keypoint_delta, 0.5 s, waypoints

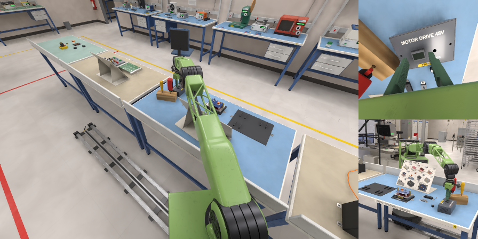R -8 764 1171, 0 100 0, 57 0 82, 48. Base. Camera 852, 0 74 68, 100 0 0

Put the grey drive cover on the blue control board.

R500530500502500504497501496 B500500500
